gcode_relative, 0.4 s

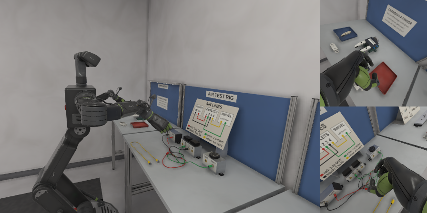R 469 -350 226, 58 49 -65, 48 -85 -21, 12, tips 17 28 106, 17 66 108, 6 44 74, -10 40 66, -21 39 59. L 456 482 203, 57 -49 -66, -48 -85 21, 12, tips 17 -28 106, 18 -66 107, 6 -44 74, -10 -40 66, -22 -40 59. Base. Camera 18 -1188 535, 43 88 -18, 90 -43 4

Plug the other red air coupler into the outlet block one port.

T1 G91 G1 X-0.3 Y-1.1 Z-0.2 A0.0 B0.0 C0.0 S12.5
T2 G91 G1 X-0.4 Y-1.1 Z0.6
M100 (base) -0.2 14.1 0.0
